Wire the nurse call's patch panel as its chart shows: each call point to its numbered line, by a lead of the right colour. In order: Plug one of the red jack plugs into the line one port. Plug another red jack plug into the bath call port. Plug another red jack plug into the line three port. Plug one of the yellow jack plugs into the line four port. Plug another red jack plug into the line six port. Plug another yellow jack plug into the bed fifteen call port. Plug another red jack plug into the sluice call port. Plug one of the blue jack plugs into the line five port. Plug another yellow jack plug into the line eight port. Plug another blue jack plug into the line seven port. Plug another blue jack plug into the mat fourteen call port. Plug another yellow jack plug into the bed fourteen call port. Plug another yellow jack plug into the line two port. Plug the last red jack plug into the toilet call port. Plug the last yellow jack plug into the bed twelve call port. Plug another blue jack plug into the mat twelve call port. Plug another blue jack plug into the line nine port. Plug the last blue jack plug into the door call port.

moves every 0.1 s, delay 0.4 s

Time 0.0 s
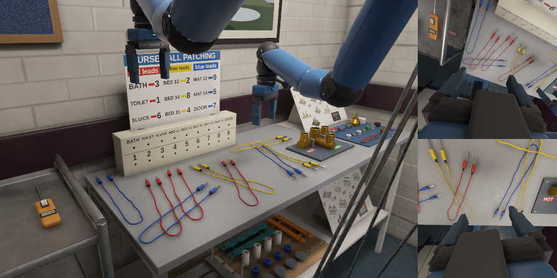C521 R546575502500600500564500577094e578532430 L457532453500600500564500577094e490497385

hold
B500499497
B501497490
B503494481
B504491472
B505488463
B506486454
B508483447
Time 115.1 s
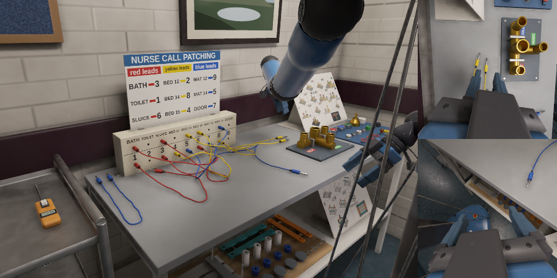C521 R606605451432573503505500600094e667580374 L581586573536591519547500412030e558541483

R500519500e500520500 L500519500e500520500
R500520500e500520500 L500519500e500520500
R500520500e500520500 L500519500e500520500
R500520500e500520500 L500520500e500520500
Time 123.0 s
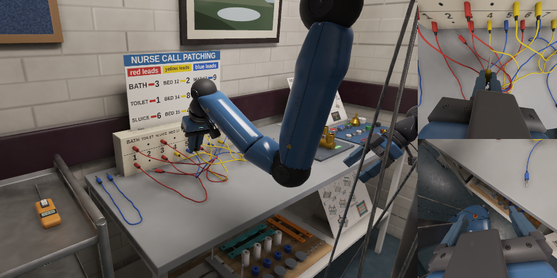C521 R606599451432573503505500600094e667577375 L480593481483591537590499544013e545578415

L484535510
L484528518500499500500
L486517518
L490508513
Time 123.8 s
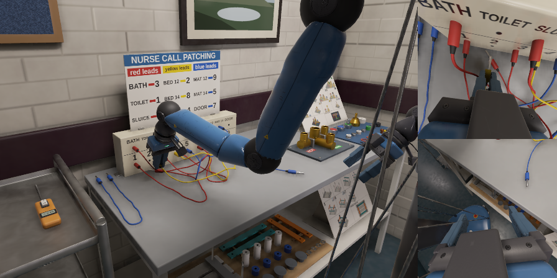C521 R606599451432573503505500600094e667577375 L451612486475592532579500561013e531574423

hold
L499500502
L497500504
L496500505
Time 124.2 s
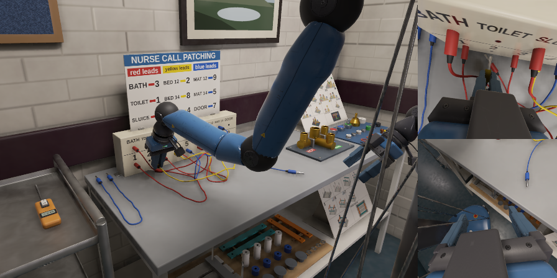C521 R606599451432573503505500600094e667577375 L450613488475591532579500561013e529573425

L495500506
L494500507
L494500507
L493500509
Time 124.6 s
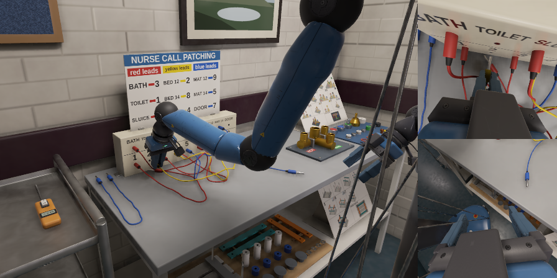C521 R606599451432573503505500600094e667577375 L449613489475591532579500561013e529573425

L492500511
L491500512
L491500512
L490500513
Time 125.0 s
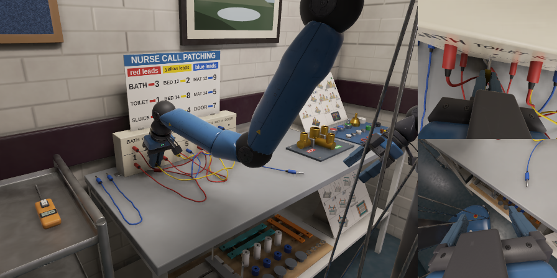C521 R606599451432573503505500600094e667577375 L447613492475591532579500562013e526571427

L490500513
L492500510
L493500509502500502500
hold
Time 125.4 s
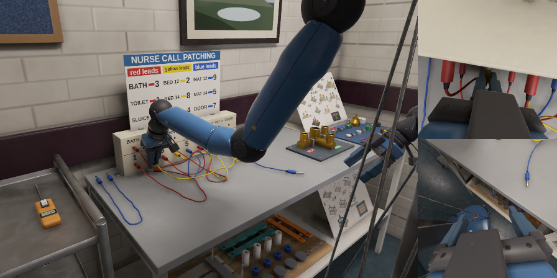C521 R606599450432573504505500600094e667577375 L445613495476592531579500562013e522569431

hold
L497500504
L500500500502500502514
L501500500
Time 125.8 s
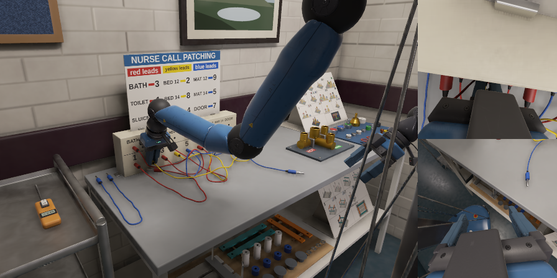C521 R606599450432573504505500600094e667577375 L444613496477592531579500562013e521568432

hold
hold
hold
L500500500
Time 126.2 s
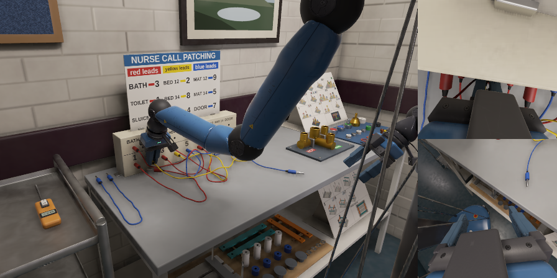C521 R606599451432573503505500600094e667577375 L444613496476592531579500562013e522569431

L500499499
L502494497
L504486494
L506473491
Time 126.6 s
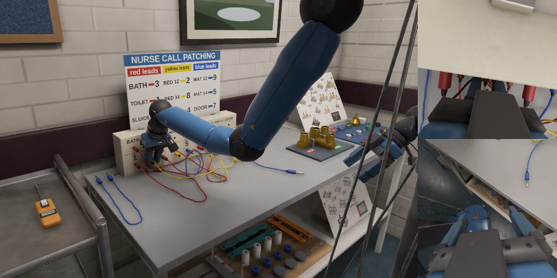C521 R606599451432573503505500600094e667577375 L444613496475591532579500562027e522569431

L508462490
L510461489
L513466487
L523479478498500499500
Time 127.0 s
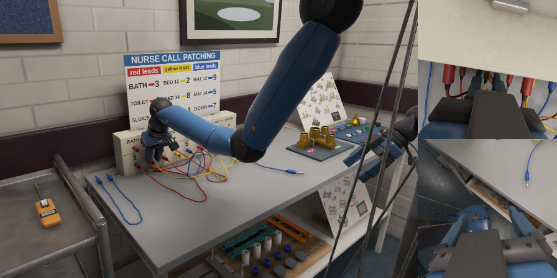C521 R606599451432573503505500600094e667577375 L445610495475591532579500562027e523570430

L535492468497500497500
L543502460493500494500
L547509456489500491500
L546516457488500491500
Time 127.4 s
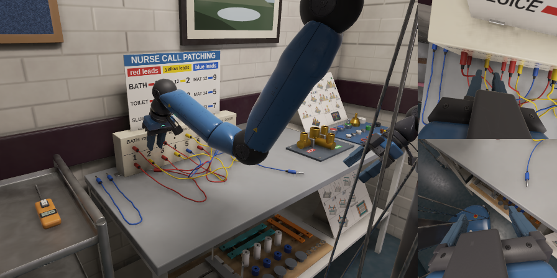C521 R606599451432573503505500600094e667577375 L449594490475591532579500562027e525570428

L543523461488500492500
L533535470488500491500
L522544480488500490500
L512545489491500492500
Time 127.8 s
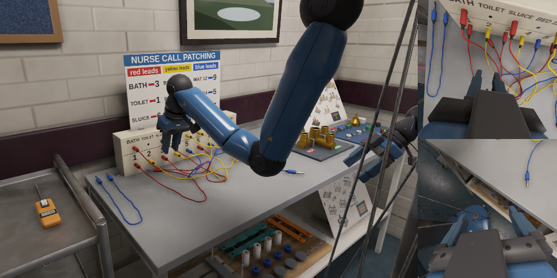C521 R606599451432573503505500600094e667577375 L467594474482596523579500562027e535575420

L505539496496500496500
L502528499
L501517499
L500509500
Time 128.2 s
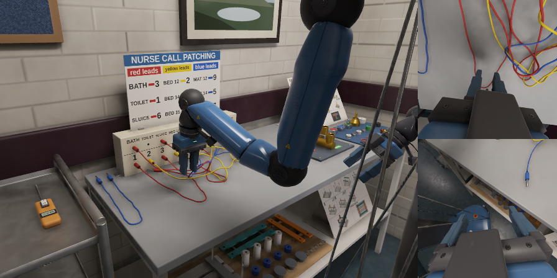C521 R606599451432573503505500600094e667577375 L481608460494600506579501562027e545578414

L500506499
L501503496500501500500
L504501492500502500500
L508500486500503500500
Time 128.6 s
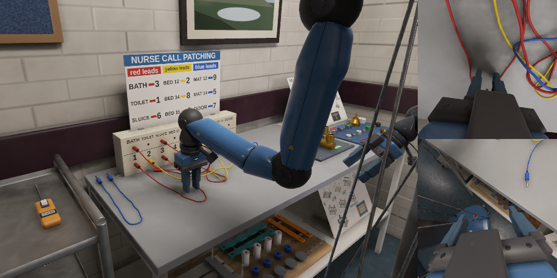C521 R606599451432573503505500600094e667577375 L482621459498600503579500562027e547578412

L511500480500504500500
L513501478500505500500
L512500478499506500500
L512501478499506499500
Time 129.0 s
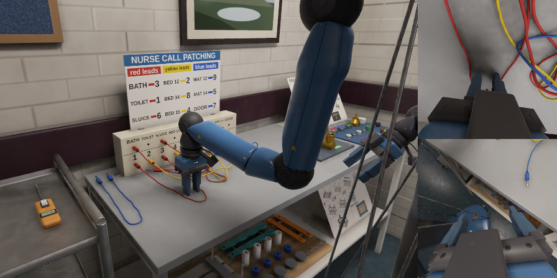C521 R606600451432573503505500600094e667577375 L483623458498600503580500560027e549578411

L510501481500504499500
L508501486500503500500
L507501489499502500497
R501499499 L506501492499500499509
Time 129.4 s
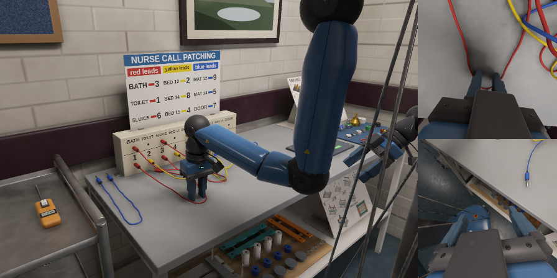C521 R606599451432573503505500600094e667577375 L488622449498600503584500554027e556579406

L505501495499499498490
hold
L503501497499499499500
hold
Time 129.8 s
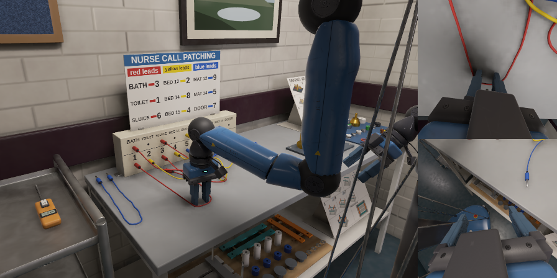C521 R605600451432573503505500600094e667577375 L490622444497600504587501549027e561579403

L501501499499499499509
hold
hold
hold
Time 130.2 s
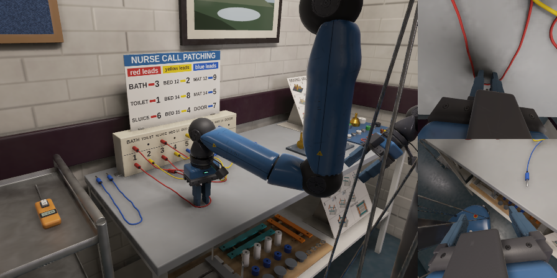C521 R606599451432573503505500600094e667577375 L491623442498600504587500549017e562579403

hold
L500500499500500500500
L499500496500501500500
L499500494500502500500
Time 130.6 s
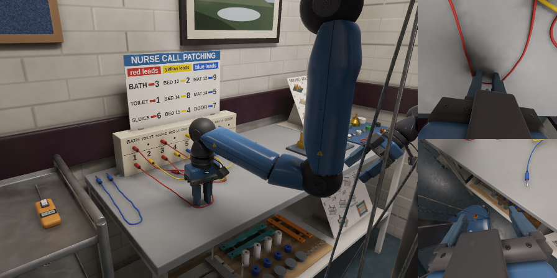C521 R606599451432573503505500600094e667577375 L492623442499600503587500549025e562579403

L500500494499502500500
L500500494499502500500
L501500493500502500500
L501500493500502499500
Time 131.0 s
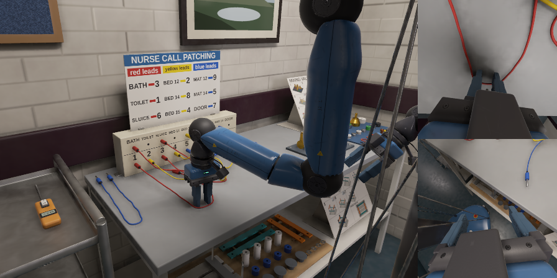C521 R606599451432573503505500600094e667577375 L492623442499600503588500548025e562579403

L501500493499501499500
L501501493499501499500
L502501492499502499500
L502499501500499500500
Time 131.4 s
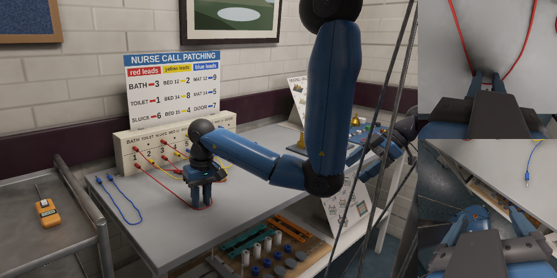C521 R606599451432573503505500600094e667577375 L491622439498600503589500545026e563578403

L502500503
L502500500499498499500
hold
hold
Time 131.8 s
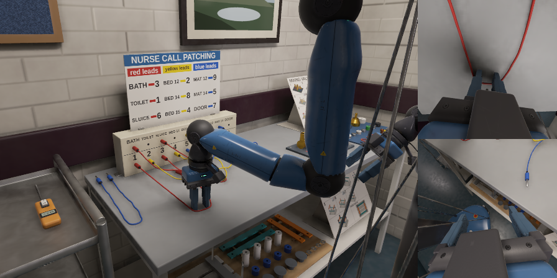C521 R606599451432573503505500600094e667577375 L490622437498600503591500542026e563578403

hold
L500499502
L497496506
L493489511499497499500
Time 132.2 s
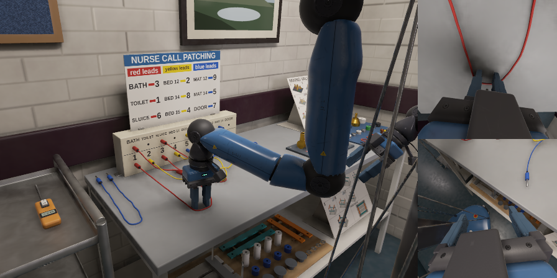C521 R606599451432573503505500600094e667577375 L491622438498600503590500543026e563578403

L491484517500496500500
L495487526500495500500
L499493535500493500500
L501497539500492500500
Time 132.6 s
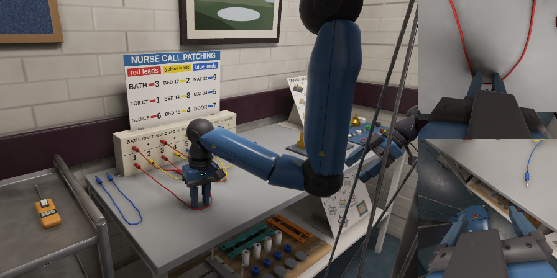C521 R606599451432573503505500600094e667577375 L490622439498600503590500544026e562579404

L503500540501491499500
L504503537501492499500
L503506532501494500500
L502510523501496500500
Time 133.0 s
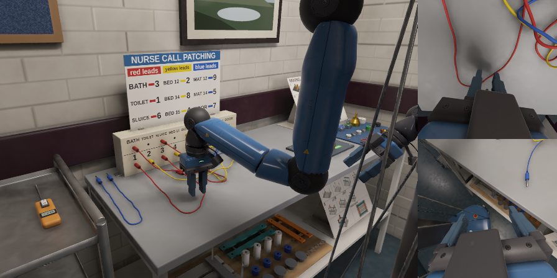C521 R606599451432573503505500600094e667577375 L488617450498600502586501551026e554579408

L501514513
L500512505500499500500
L501507501
L500503500
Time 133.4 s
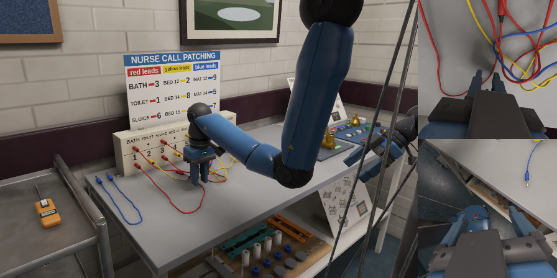C521 R606599451432573503505500600094e667577375 L489618466498600502580500561026e548578413

L500502500
hold
L500502500501500500474
hold
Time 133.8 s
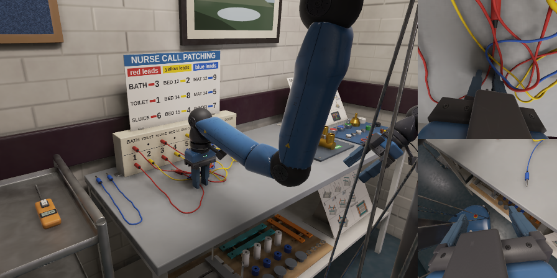C521 R606599451432573503505500600094e667577375 L489623470499600502578500562026e547578415

L500502500500500500500
hold
hold
hold
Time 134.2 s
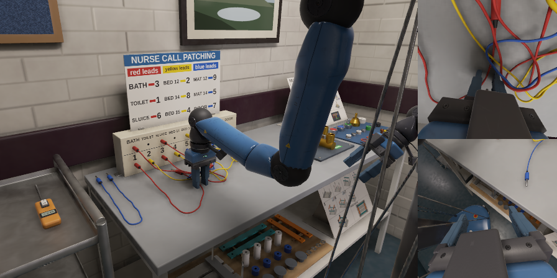C521 R606599451432573503505500600094e667577375 L489623470498600502578500562026e547578414

hold
hold
L502501500
L503500498500501500500
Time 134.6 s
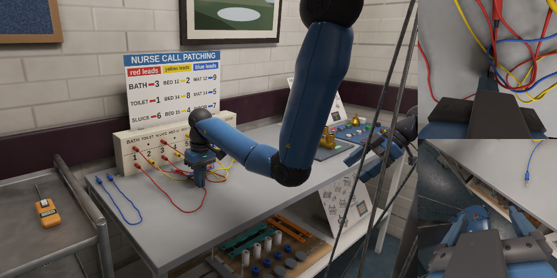C521 R606599451432573503505500600094e667577375 L489623470498600502578500562003e547578414

L503499496500502499500
L503498495500502499500
L502497495500502500500
L501496494
L501497495500502500500
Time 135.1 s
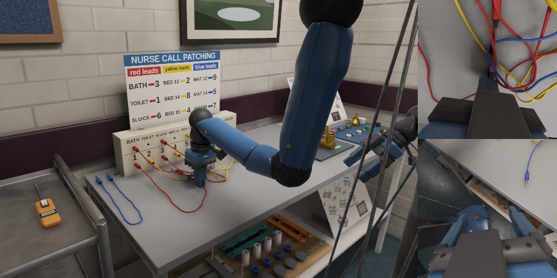C521 R606599451432573503505500600094e667577375 L490623470498600502579500562003e548578414

L502497495
L502497495500502500500
L501497495
L501497496500502500500
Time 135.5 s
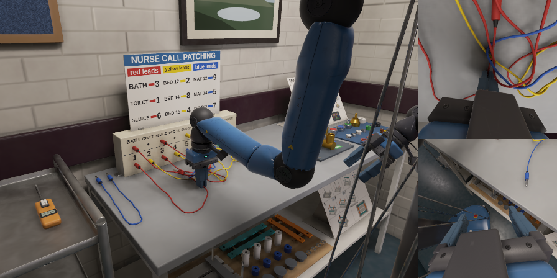C521 R606599451432573503505500600094e667577375 L491621467499600502580500560003e549578413

L502497496
L502498495500502500500
L502500494500502500500
L502500494500502500500
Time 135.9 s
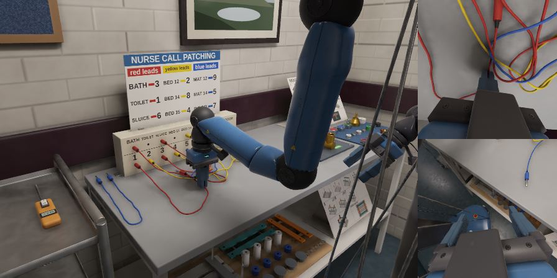C521 R606599451432573503505500600094e667577375 L491620465499600503582500557003e550578411

L502499495500502500500
L502499495500502500500
L502500495500502500500
L502500495500502500500
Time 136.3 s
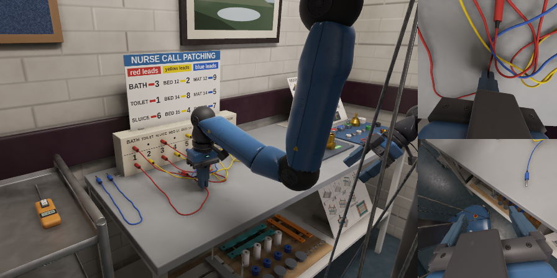C521 R606599451432573503505500600094e667577375 L492620463499600503584499555003e551579410

L502500494500502500500
L502499494500502500500
L502499495500502500500
L502500495500502500500
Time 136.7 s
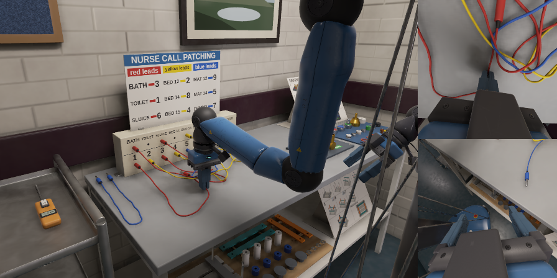C521 R606599451432573503505500600094e667577375 L493619461499600503585499552003e553579409

L502500494
L502499494500502500500
L502499495
L502500495500502500500
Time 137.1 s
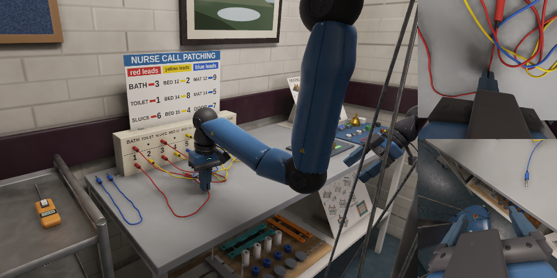C521 R606599451432573503505500600094e667577375 L494619459499600503587499550003e555579407

L502500495500502500500
L503499494500502500500
L503499494499502500500
L502500494499502500500
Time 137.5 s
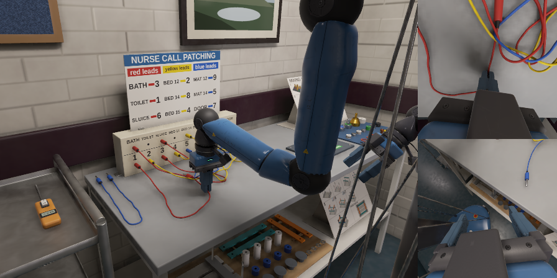C521 R606599451432573503505500600094e667577375 L495619456499600503588499547003e556579406

L502500495500502500500
L502499495500502500500
L502499495500502500500
L501500496
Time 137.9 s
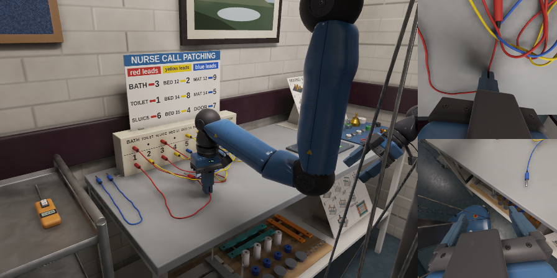C521 R606599451432573503505500600094e667577375 L496619454499600503590500544003e558579405

hold
hold
hold
L500500498500501500500
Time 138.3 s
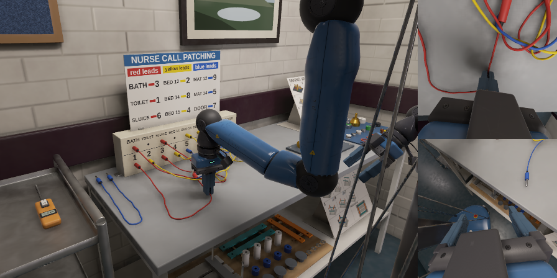C521 R606599451432573503505500600094e667577375 L497619452499600503591500542003e560579404

L500501496
L500501494500501500500
L500501494500502500500
L500501495
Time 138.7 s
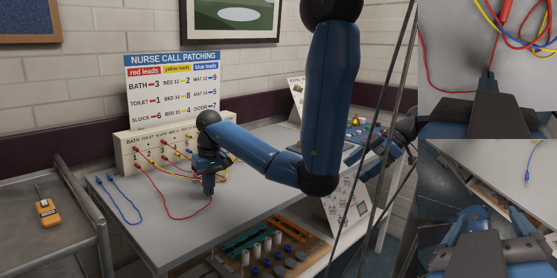C521 R606599451432573503505500600094e667577375 L497619451499600503591500541003e560579403

L500501495500501500500
L500501494500502500500
L500501494
L500501494500501500500
